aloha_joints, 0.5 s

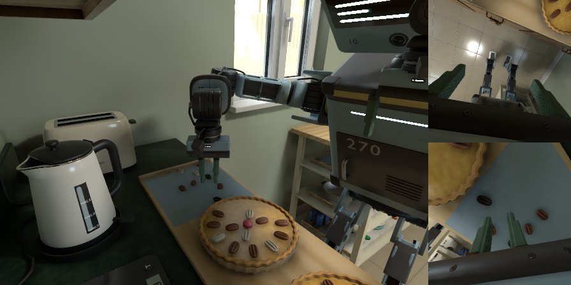R joints 130 50 -103 99 99 -87 -2, 520 -282 71, 0 0 -100, 76 -65 0, 25. L joints 145 28 -80 115 -56 99 -88, 339 82 251, 0 0 -100, 0 -100 0, 110. Torso joints 420. Base. Camera 875 185 413, -58 -73 -37, -78 63 -1
[2.530, 0.496, -1.405, 2.014, -0.977, 1.723, -1.537, 1.00, 2.270, 0.868, -1.805, 1.721, 1.729, -1.516, -0.028, 0.23, 0.420, 0.000, 0.000, 0.000]

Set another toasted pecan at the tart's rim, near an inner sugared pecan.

[2.526, 0.496, -1.408, 2.016, -0.980, 1.721, -1.537, 1.00, 2.226, 1.012, -1.834, 1.669, 1.679, -1.495, -0.354, 0.23, 0.421, 0.000, 0.000, 0.000]
